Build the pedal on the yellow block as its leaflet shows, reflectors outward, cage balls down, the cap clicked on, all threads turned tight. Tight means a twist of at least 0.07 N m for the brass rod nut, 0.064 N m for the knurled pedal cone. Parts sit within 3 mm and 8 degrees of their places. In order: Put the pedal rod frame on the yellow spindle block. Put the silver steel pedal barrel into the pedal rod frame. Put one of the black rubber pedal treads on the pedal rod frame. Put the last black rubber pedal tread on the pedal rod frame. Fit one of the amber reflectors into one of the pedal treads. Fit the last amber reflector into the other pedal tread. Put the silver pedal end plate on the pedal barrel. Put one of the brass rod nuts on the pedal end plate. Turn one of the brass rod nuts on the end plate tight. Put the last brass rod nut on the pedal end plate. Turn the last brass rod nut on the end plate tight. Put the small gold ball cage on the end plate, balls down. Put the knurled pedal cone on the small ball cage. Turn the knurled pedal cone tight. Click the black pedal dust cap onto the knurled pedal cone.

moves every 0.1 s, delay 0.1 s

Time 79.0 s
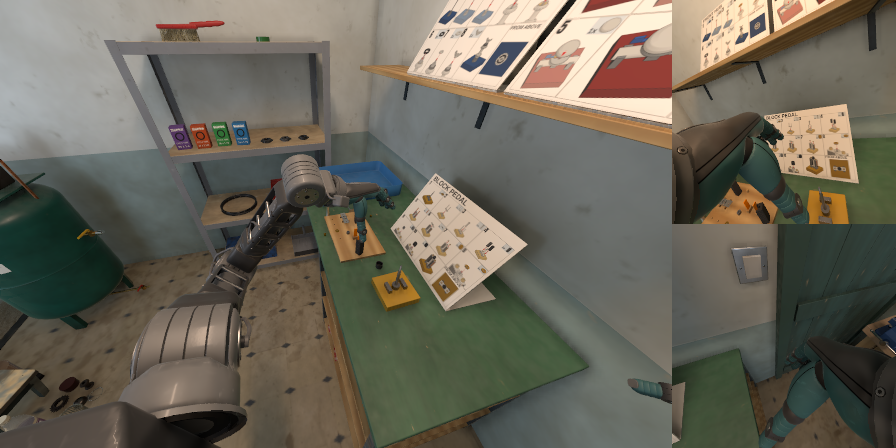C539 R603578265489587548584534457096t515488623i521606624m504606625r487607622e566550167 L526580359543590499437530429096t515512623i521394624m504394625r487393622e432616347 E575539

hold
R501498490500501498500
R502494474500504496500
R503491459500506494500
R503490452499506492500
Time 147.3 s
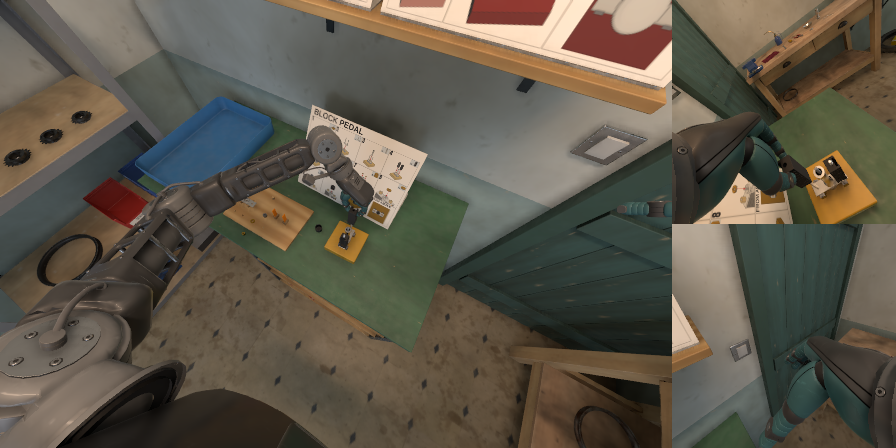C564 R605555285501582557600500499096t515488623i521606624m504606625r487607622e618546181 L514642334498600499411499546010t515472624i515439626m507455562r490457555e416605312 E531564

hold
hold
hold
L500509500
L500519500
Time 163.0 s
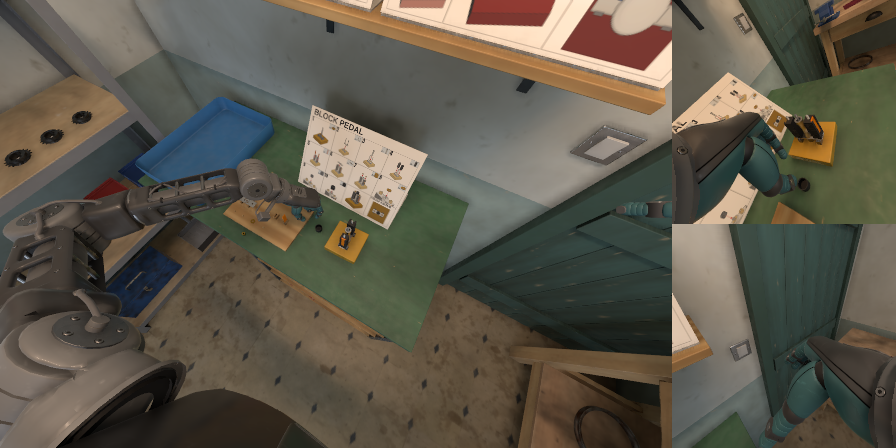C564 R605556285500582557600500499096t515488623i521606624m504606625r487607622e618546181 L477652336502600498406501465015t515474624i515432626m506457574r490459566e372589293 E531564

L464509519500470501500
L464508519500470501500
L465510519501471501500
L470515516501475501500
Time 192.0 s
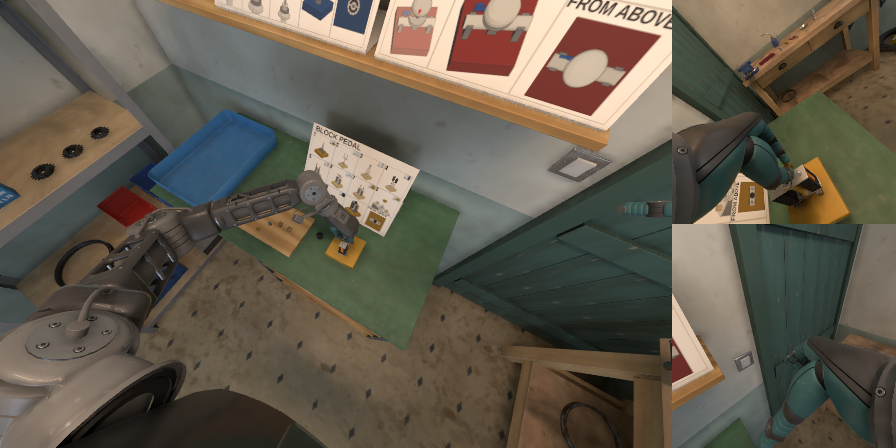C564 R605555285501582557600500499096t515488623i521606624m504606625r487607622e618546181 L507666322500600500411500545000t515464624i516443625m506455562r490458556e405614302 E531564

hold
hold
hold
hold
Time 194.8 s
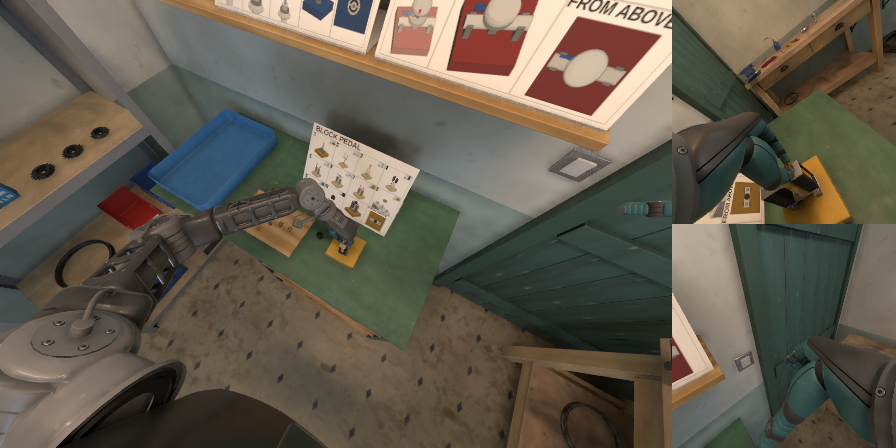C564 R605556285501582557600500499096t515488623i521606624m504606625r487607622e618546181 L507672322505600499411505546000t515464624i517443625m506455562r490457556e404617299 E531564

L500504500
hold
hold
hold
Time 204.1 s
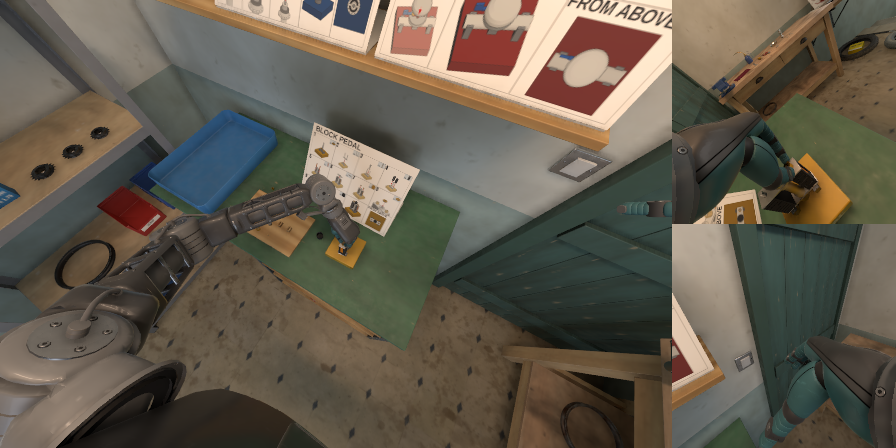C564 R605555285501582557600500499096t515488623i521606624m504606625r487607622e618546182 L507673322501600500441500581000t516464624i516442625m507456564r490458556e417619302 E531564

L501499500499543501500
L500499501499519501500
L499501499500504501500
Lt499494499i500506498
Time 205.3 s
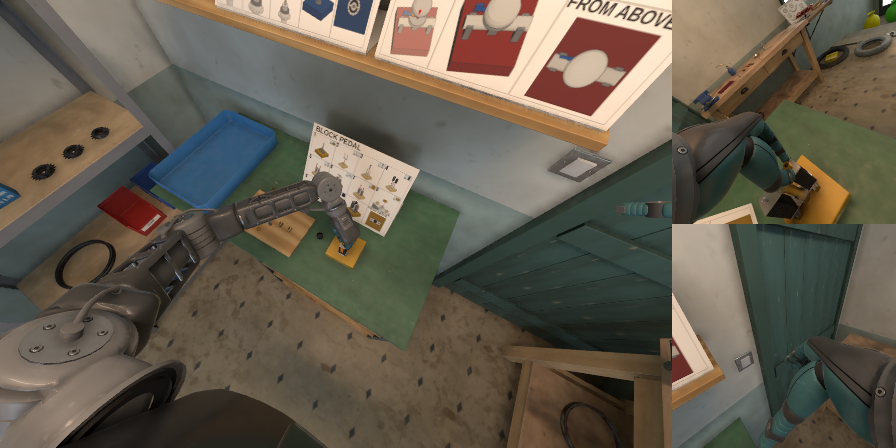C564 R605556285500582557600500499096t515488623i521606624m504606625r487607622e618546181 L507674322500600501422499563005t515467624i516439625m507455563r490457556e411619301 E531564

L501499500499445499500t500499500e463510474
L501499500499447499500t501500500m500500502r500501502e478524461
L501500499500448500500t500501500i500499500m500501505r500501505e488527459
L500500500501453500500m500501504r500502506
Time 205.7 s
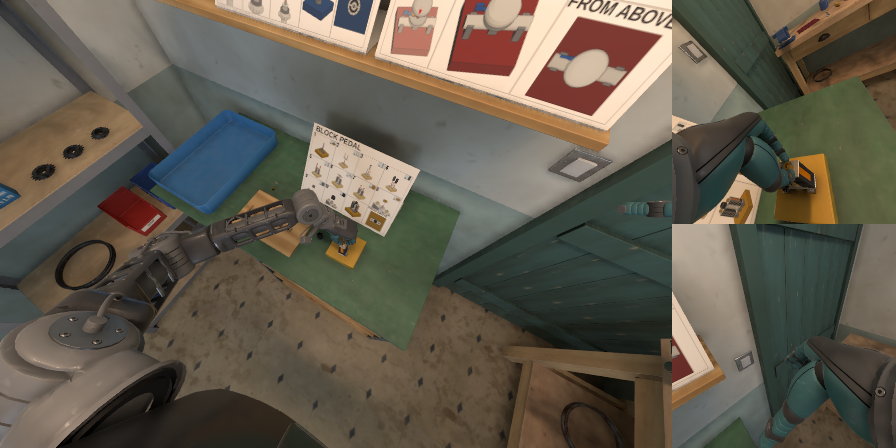C564 R605556285500582557600500499096t515488623i521606624m504606625r487607622e618546181 L507674322499600499401499488005t516467624i516439625m507456565r490458558e401626287 E531564

L500499501501471499500
L501499501501489500500m500500502r500501503
Li499499500r500500503
L500500500500500500500t499501500m500500502
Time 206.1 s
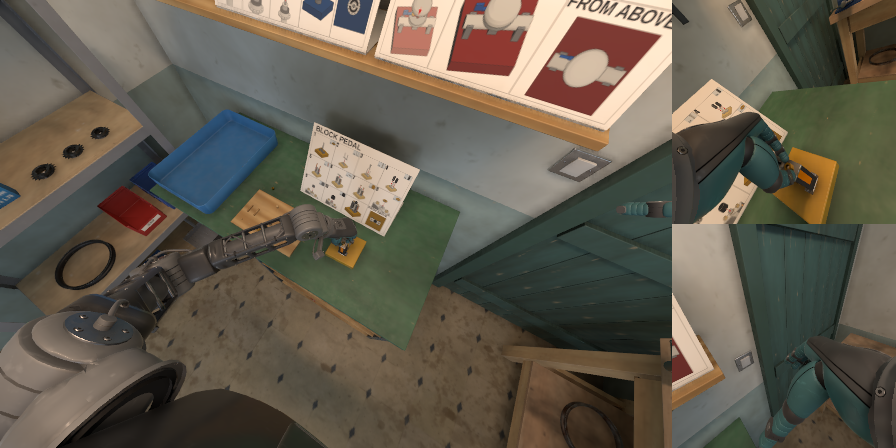C564 R605556285500582557600500499096t515488623i521606624m504606625r487607622e618546181 L507673322499600500407499462006t516468624i516438625m507456568r490460563e401629282 E531564

Lm500500502
hold
Lt500496500i500504500m499500505r500500501
L500501499
L500501499500501500500t500499500i500502500
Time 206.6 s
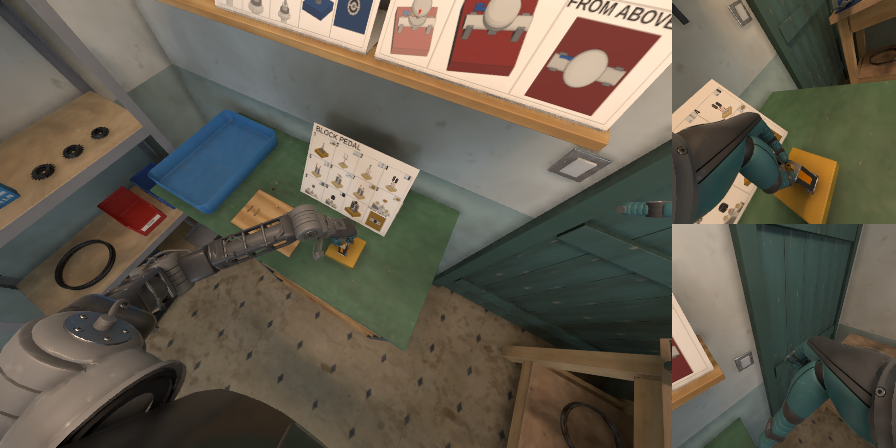C564 R605556285501582557600500499096t515488623i521606624m504606625r487607622e618546181 L507673322500600500407500462006t515468624i515438625m507457571r490459565e400629282 E531564

Lt500498499i500503499m500499500
L500500501500504500500t501494498i501506497m500500497r500500497
L500500500500521500500t501491497i501509496
L500500500500540500500i501508497m500500497r500500497e502482527
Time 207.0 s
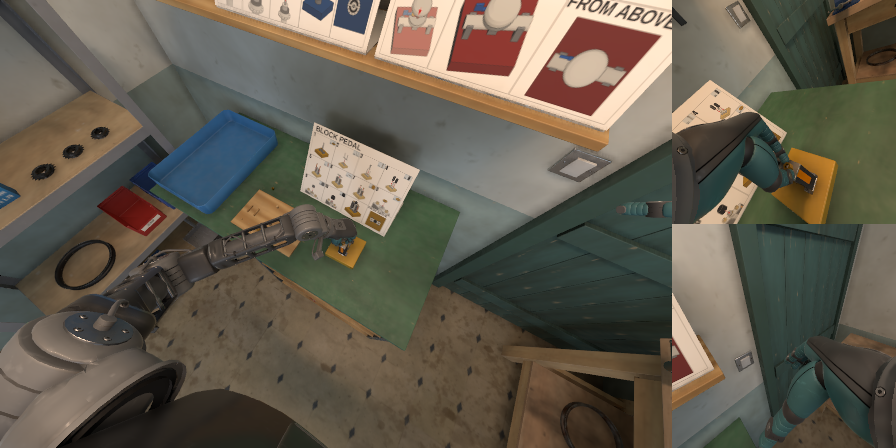C564 R605556285501582557600500499096t515488623i521606624m504606625r487607622e618546181 L507674322500600500406499465002t515466624i516442625m506456573r490459565e400629282 E531564

L499500501500549499500t501491498m500500497r500500497
L500499500500551499500t501492498m500500497
L500499500500553500500m500500497r500500497
L501500499500556500500i502508498m500500497r500499497
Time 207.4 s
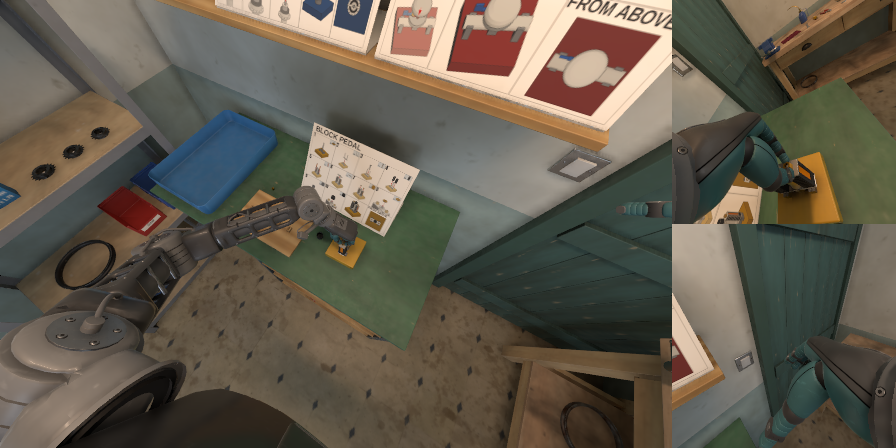C564 R605556285501582557600500499096t515488623i521606624m504606625r487607622e618546181 L507674322500600501408500540000t515465623i516442624m506456569r490459560e408621297 E531564

L501500499499557500500
L501499499499557501500i501509497m500500497r500499498
L501499500500543501500t501491497m500500497r500499498
L500499500500520500500
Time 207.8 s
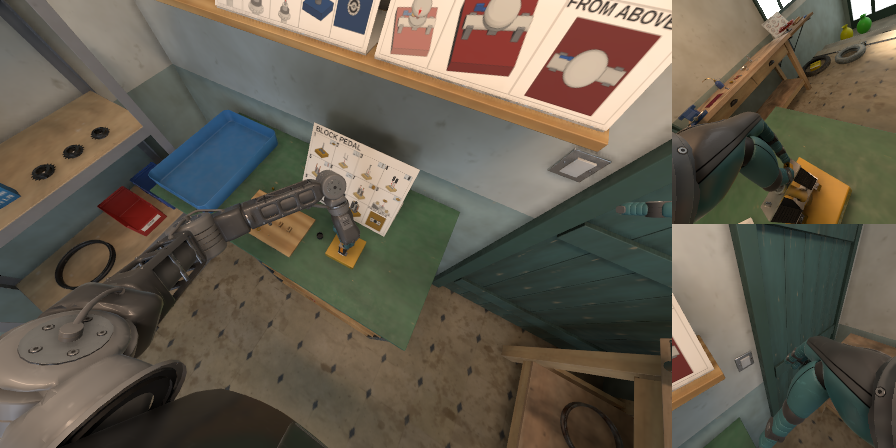C564 R605556285501582557600500499096t515488623i521606624m504606625r487607622e618546181 L507674321501600500459500591000t515465624i517443625m506456566r490458558e423618304 E531564

Lm500499498r500499499
L500500500500501501500
L501499500
hold
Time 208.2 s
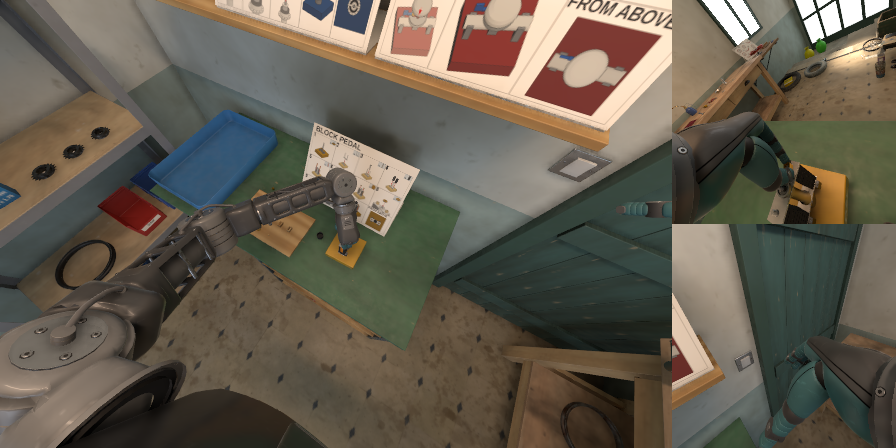C564 R605556285501582557600500499096t515488623i521606624m504606625r487607622e618546181 L507674321500600500476500597001t515465623i516443625m506455563r490457556e428617305 E531564

Lt501495499i501505499
Lt500499500i500501500
L500500500500490500500t500501500i500499500
L500500500500469500500
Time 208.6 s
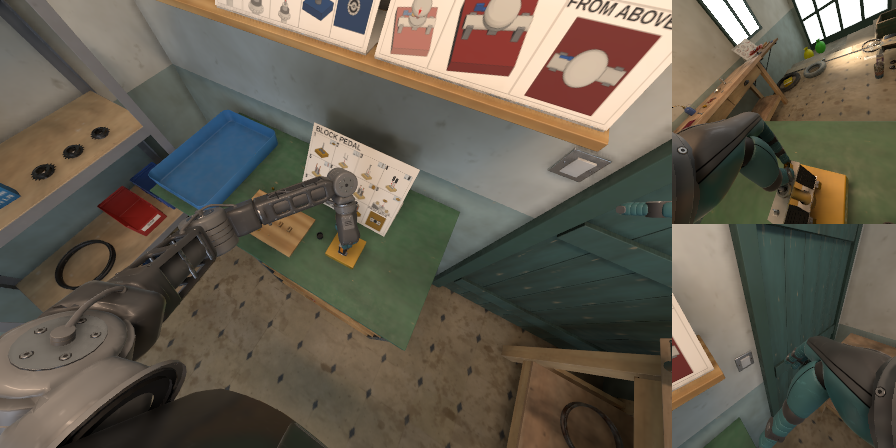C564 R605556285501582557600500499096t515488623i521606624m504606625r487607622e618546181 L507674321500600500475500597002t515466624i516442625m506455563r490457556e426617305 E531564

L499501500500451500500
L499501500500444499500
L500500500500444499500
L500499500500446499500e463510473
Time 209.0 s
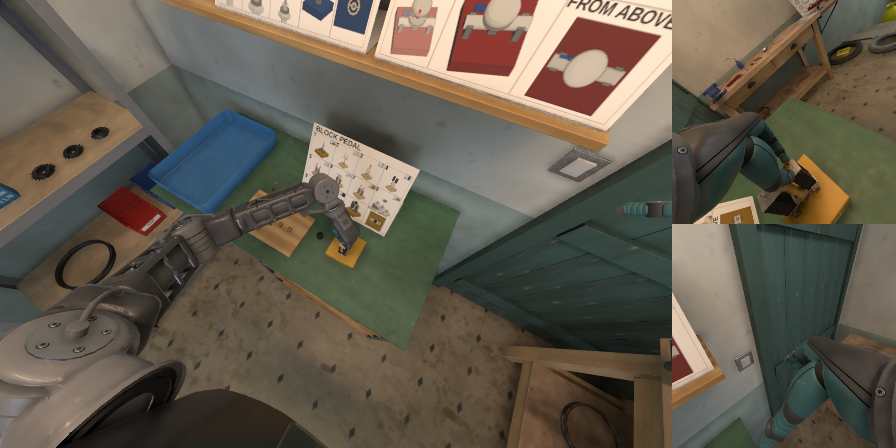C564 R605556285500582557600500499096t515488623i521606624m504606625r487607622e618546181 L507674322500600500417500556004t515467624i516441625m506455563r490457556e408621297 E531564

L500499500500447499500e475518465
L500500499500448500500
L501500500500451500500e496521465
L501499501501468500500
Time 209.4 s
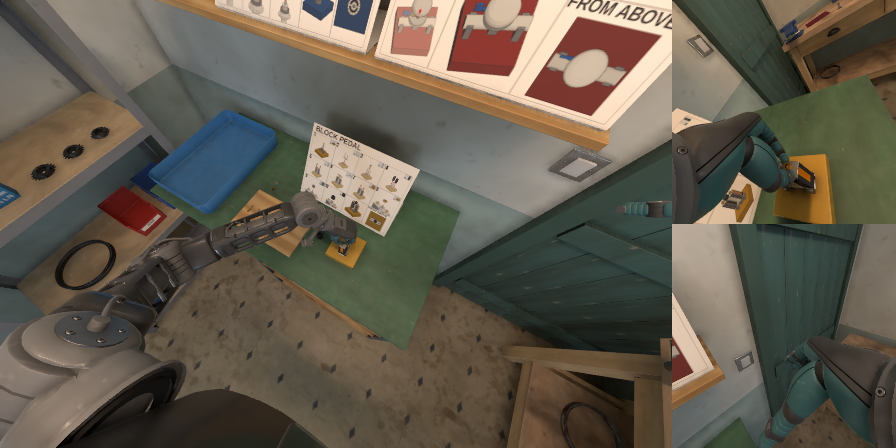C564 R605556285500582557600500499096t515488623i521606624m504606625r487607622e618546181 L507674322499600499402499482004t515466624i516441625m506455563r490457556e401629282 E531564

L501500500501487500500
hold
hold
Lt500501501i500501501m500502511r500503510
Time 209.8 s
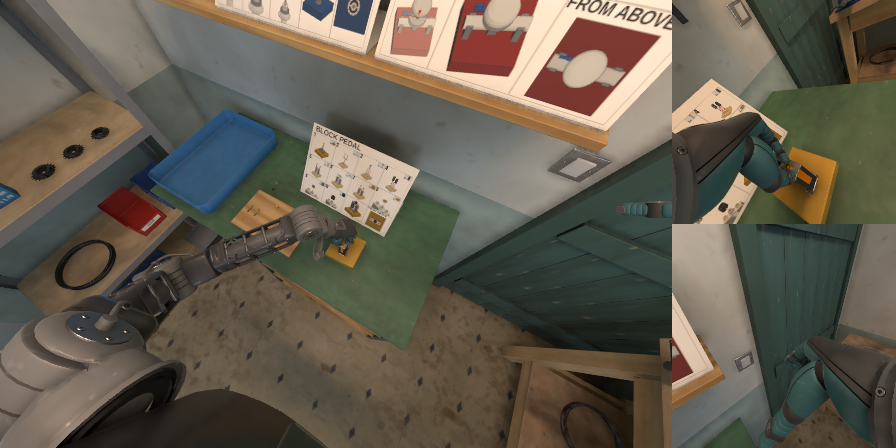C564 R605556285500582557600500499096t515488623i521606624m504606625r487607622e618546181 L507674322499600500407499462004t515467624i516441625m506455563r490457556e402631280 E531564

L500500500500501500500t500497500i500502500
Lt500496499i500503499m500500506r500501505
L500501500500504500500m500499498r500499498
L500501499500523500500t501494499i501505499m500500497r500500497
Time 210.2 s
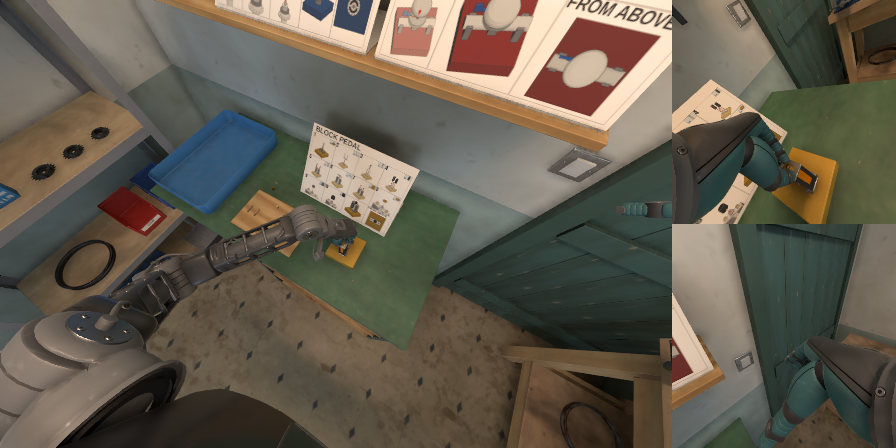C564 R605556285501582557600500499096t515488623i521606624m504606625r487607622e618546181 L507674322499600500407499464002t515466624i516442625m506456572r490459564e401631280 E531564

L500500500500542499500t501494499i501505499m500500497r500500497
L499500502500550499500t501494499i501506499m500500497r500500497e510483532
L500500500500551499500t500494498i501506498m500500497
L501500499500553500500t499494498m500500497r500499498
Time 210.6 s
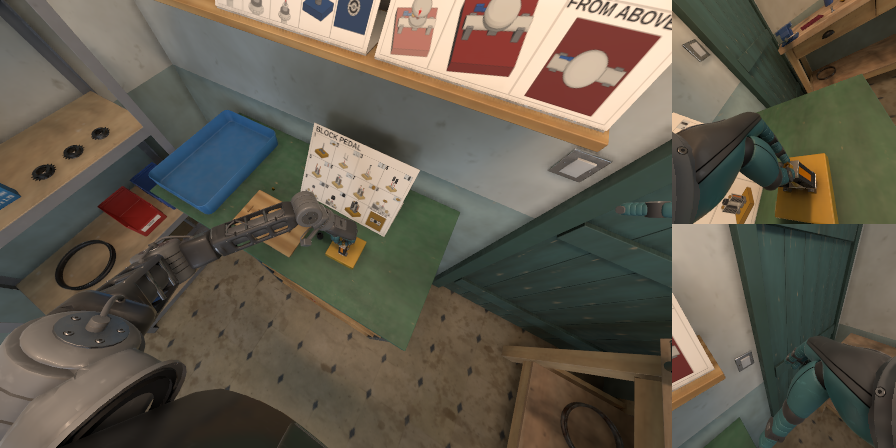C564 R605556285501582557600500499096t515488623i521606624m504606625r487607622e618546181 L507674322500600501403500523000t516465624i516443625m506456568r490459560e405623293 E531564

L500500499499556500500
L500499499499558501500
L501499499500557501500
L501499500499541501500i501507498r500499499
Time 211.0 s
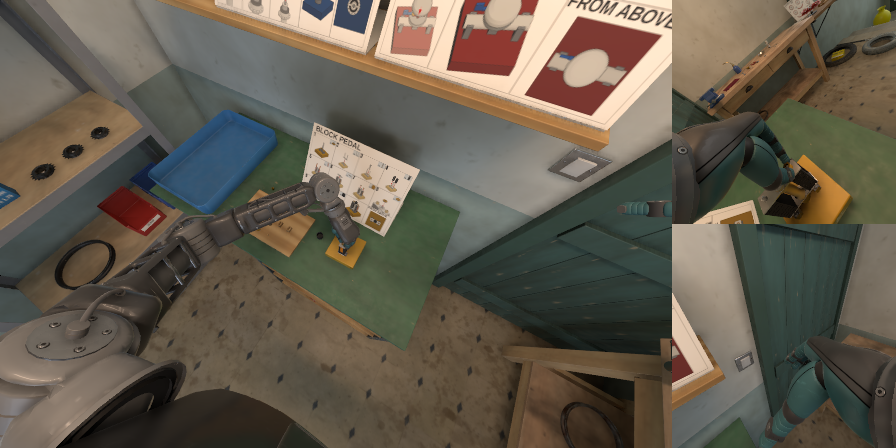C564 R605555285501582557600500499096t515488623i521606624m504606625r487607622e618546182 L507674322501600500452500588000t515465624i516443625m507456566r490458559e424619303 E531564

L500499500499518501500m500500499
hold
Li501505498
Lt500495499
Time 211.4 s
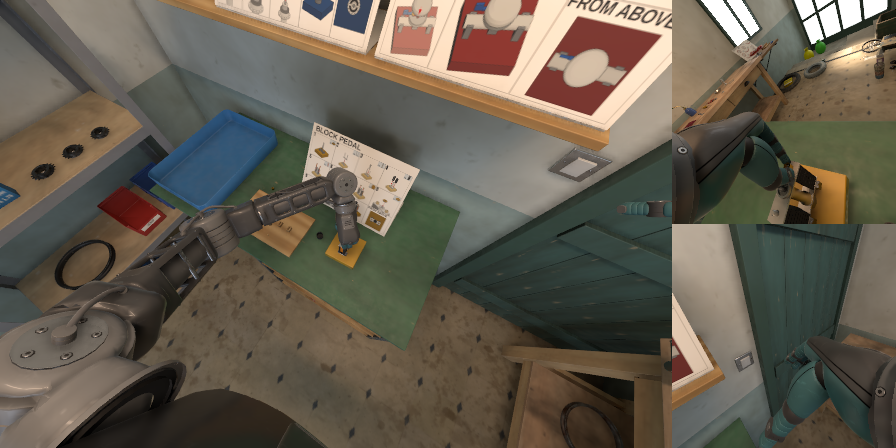C564 R605555285501582557600500499096t515488623i521606624m504606625r487607622e618546182 L507674321500600499476501597000t515465624i516443625m507456565r490457558e428618305 E531564

Li500504499m500500501r500501501
Lt500497499i500503499
L500499500501499500500t500499500i500501500m500499500r500499500
L500500500501491500500t500502500i500499500m500500499r500499499
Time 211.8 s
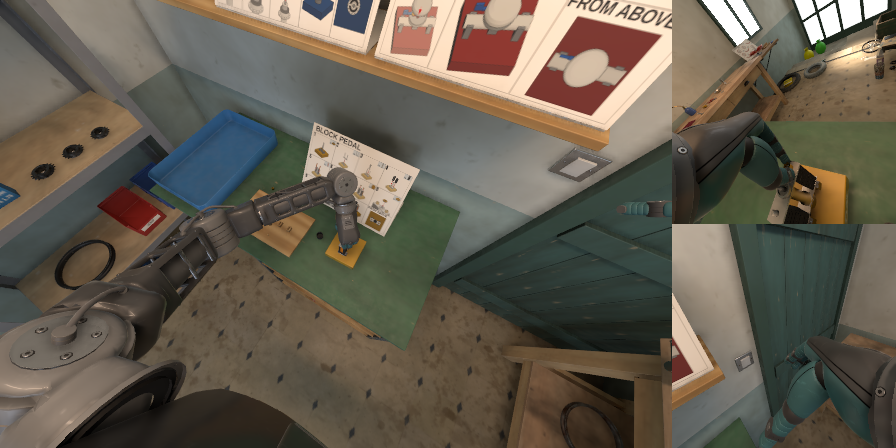C564 R605555285501582557600500499096t515488623i521606624m504606625r487607622e618546181 L507673321500600500476500597002t515465624i516442625m507456566r490458558e428618305 E531564

L500500500501471500500t500503500i500497500
L499500500500453500500
L499500500500445499500t500501500
L500500501500443499500i500499500m500500501r500500501
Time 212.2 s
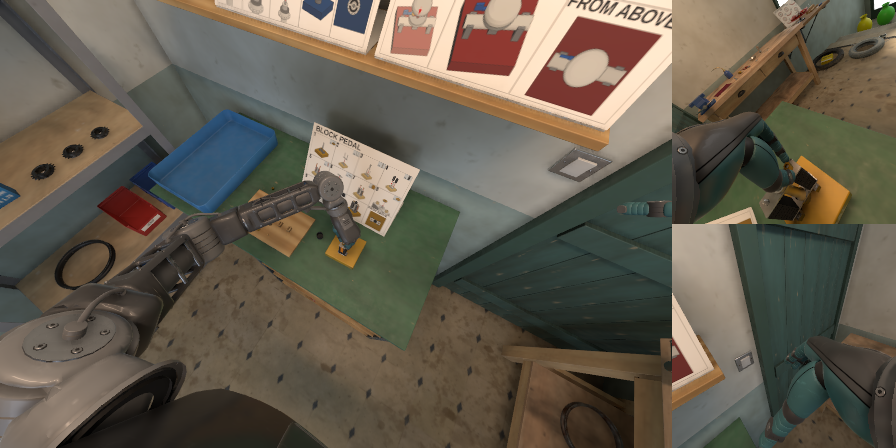C564 R605555285500582557600500499096t515488623i521606624m504606625r487607622e618546181 L507673322499600501425499566005t515468624i516439625m507456565r490457557e413621299 E531564

L500500500500444499500m500500502r500501501
L500500500500446499500r500502504e475518464
L501500500500447499500i499499500m500500502r500501505e487525458
L501500499500450499500t500501500m500502505r500501505
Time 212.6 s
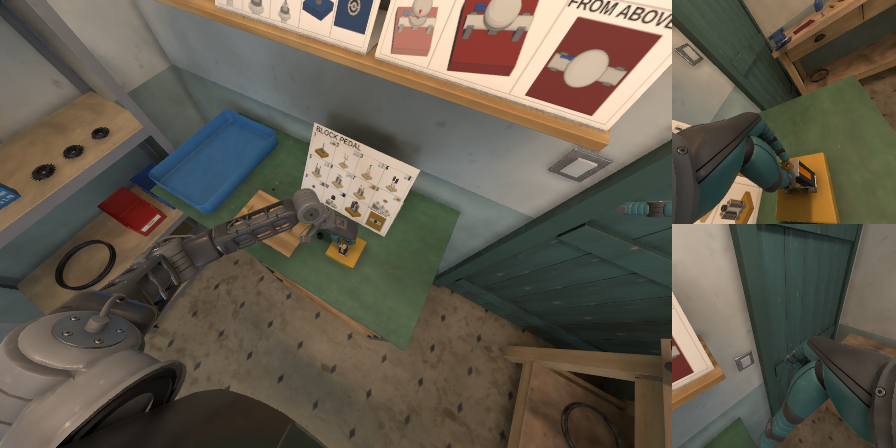C564 R605556285500582557600500499096t515488623i521606624m504606625r487607622e618546181 L507674322499600500400499490006t515468624i516439625m507456567r490459561e402628285 E531564

L500499501501467500500r500501504
L500499502501487500500m500501504r500501503
hold
Lm500499502
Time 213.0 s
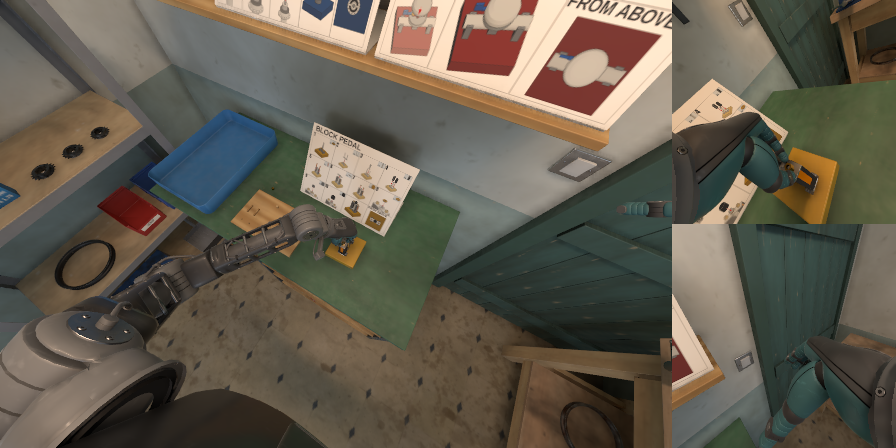C564 R605556285500582557600500499096t515488623i521606624m504606625r487607622e618546181 L507673322499600500408500462006t515469624i515438625m507458572r490460566e402632278 E531564

hold
Lm499499502
Lt500498500i500502500
L500500499500501500500t500494499i501506499m500499500r500500499
Lt500499500i500501500m500500501r500500501
L500500500t500495499i500504499m500500499r500500499
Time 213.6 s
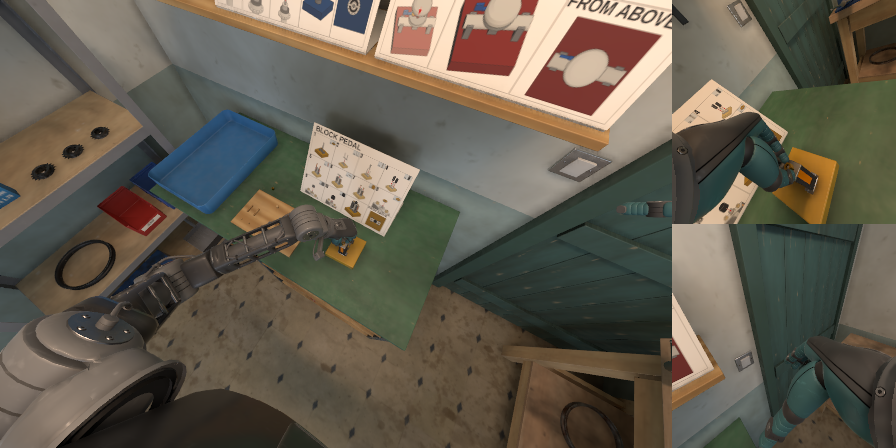C564 R605556285501582557600500499096t515488623i521606624m504606625r487607622e618546181 L507673322499600500407499463003t515466624i516441625m506456573r490460565e402632279 E531564

L500500500500511500500t501492497i501508497m500500497r500500497
L500501500500531500500t501490497i502510497e498486523
L500500500500546500500m500500497r500500497
L500500500500552500500t501491498m500500497r500500497e515484532
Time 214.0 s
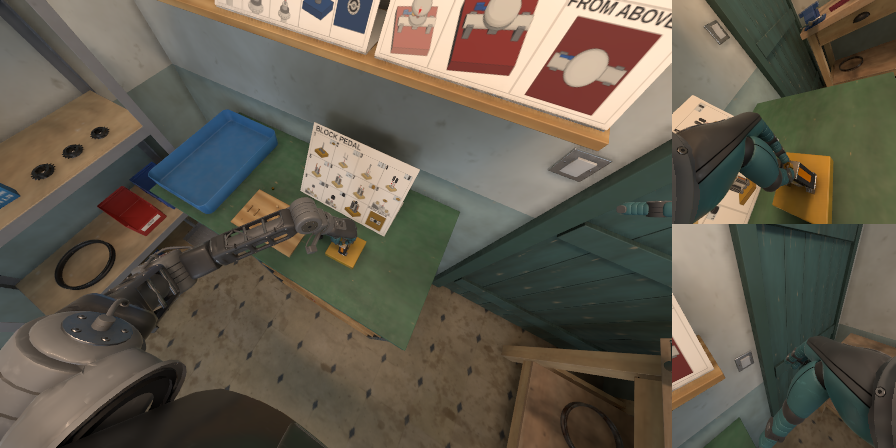C564 R605555285501582557600500499096t515488623i521606624m504606625r487607622e618546181 L507674322499600501400499492001t515465623i516442625m506456571r490460563e402629283 E531564

L500500500500554500500i501509497m500500497
L501500499499556500500m500500497r500500497
L500500500499557500500
L500500499499557501500t501491497m500500497r500499497
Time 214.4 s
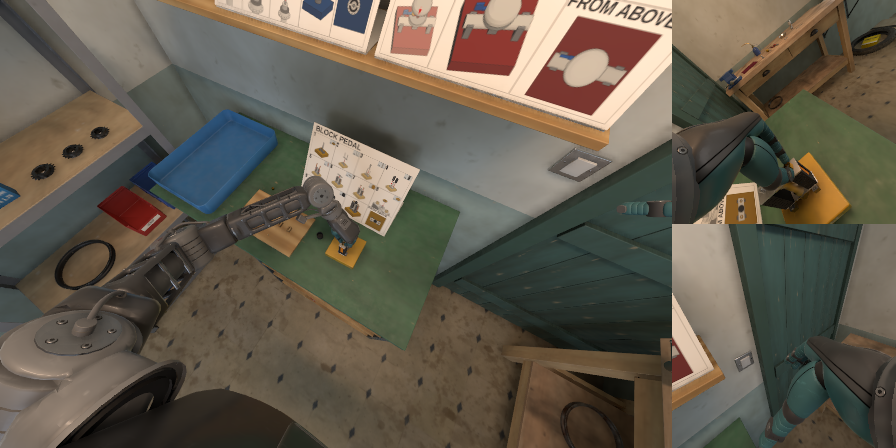C564 R605555285501582557600500499096t515488623i521606624m504606625r487607622e618546181 L507673322500600501426500568000t515465624i516442625m506456567r490460559e412623296 E531564

L500500499500550501500
L500500500500529501500
Lm500499498r500499499
L499500500500501501500
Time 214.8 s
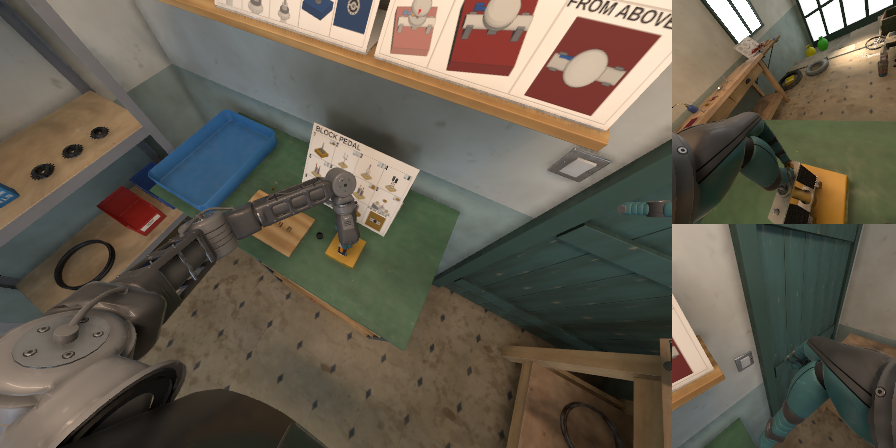C564 R605555285501582557600500499096t515488623i521606624m504606625r487607622e618546182 L507673321501600500475500597001t515465624i516442625m506456565r490459557e428619304 E531564

L500500500
Lt501494498i501506498
Lt500499500i500501500
L500500500500493500500t500502500i500498500m500500501
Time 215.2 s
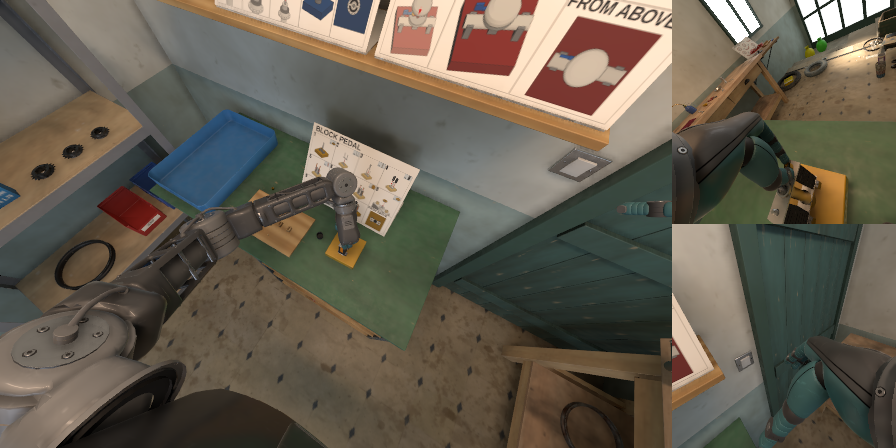C564 R605555285501582557600500499096t515488623i521606624m504606625r487607622e618546181 L507673321500600500475500597002t515465624i516442625m507455564r490458556e428619304 E531564

L500500500500472500500t500502500i500498500
L500500500500452500500
L499500500500444499500
L500500500501444499500t500501500i499498500m500502503r500501504
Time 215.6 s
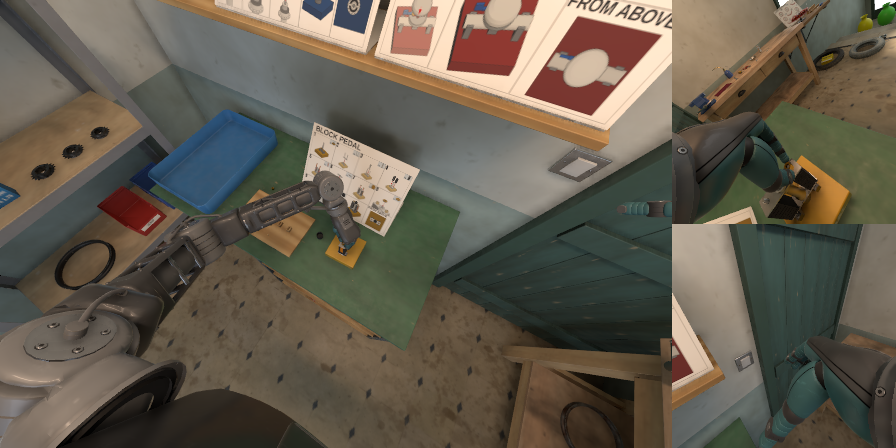C564 R605555285500582557600500499096t515488623i521606624m504606625r487607622e618546181 L507673322499600501425499566004t515467624i516440625m507455565r490458556e414622298 E531564

L500500500500446499500m500501505r500501505
L500500500500447499500m500501503e471510472
L500500500500448499500m500500502r500501503
L501499499500450499500m500500502r500501503e493519466
